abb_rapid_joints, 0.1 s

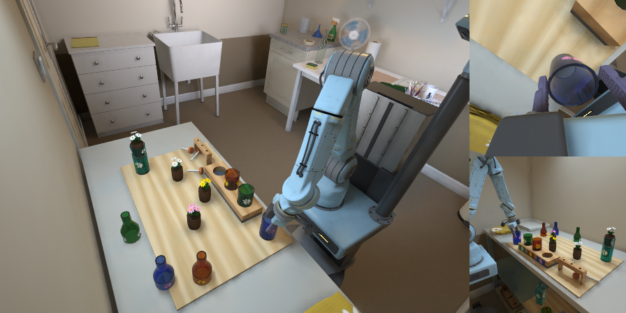R joints -6 18 15 140 -64 28 106, 405 63 83, 23 -20 -95, -66 -75 0, 72. Torso joints 442. Base. Camera 790 405 762, -44 -65 -62, -85 52 6
MoveAbsJ [-5.8,17.7,14.8,140.0,-63.9,27.8,106.4], vmax, fine, tool0;
g_MoveTo 72.0;
Set_torso [442.0];
Set_base [0.0,0.0,0.0];

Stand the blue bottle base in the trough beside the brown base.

MoveAbsJ [-6.4,18.3,14.0,140.2,-65.4,27.1,108.2], vmax, fine, tool0;
Set_base [0.0,0.1,0.0];
